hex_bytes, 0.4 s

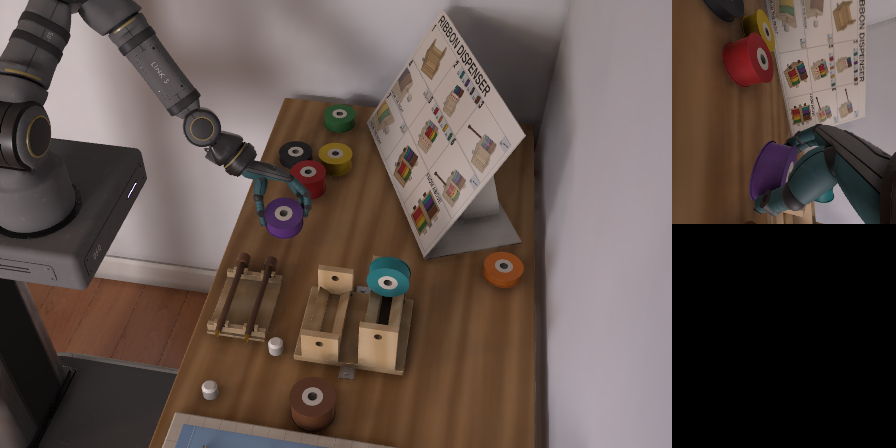R -97 972 1008, 19 84 -50, 96 -5 28, 62, tips 13 4 105, 17 78 106, 3 79 105. Base. Camera 1024, 0 70 71, 100 0 0

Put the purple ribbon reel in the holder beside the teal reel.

56C7857D6800B4E9386A9800800800800800800800800800800800800
